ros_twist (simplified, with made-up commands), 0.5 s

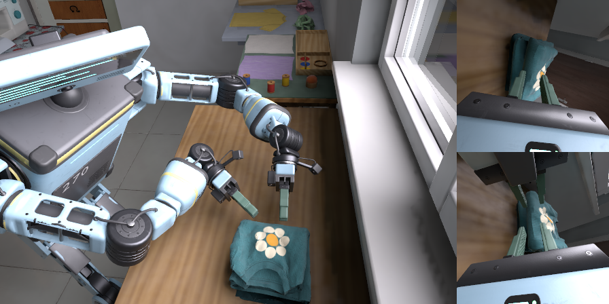R 560 97 91, 89 -28 -36, 18 -51 84, 30. L 640 113 96, 27 -81 -53, 15 -50 85, 30. Base. Camera 816 -469 798, -38 68 -63, 90 44 -6

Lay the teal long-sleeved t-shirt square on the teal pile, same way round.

right_twist: {linear: {x: -0.025, y: 0.016, z: 0.040}, angular: {x: 0.23, y: 0.07, z: 0.00}}
right_gripper: {position: 0.030}
left_twist: {linear: {x: 0.011, y: 0.023, z: 0.040}, angular: {x: 0.23, y: 0.07, z: 0.00}}
left_gripper: {position: 0.030}
cmd_vel: {linear: {x: 0.000, y: 0.000}, angular: {z: 0.000}}
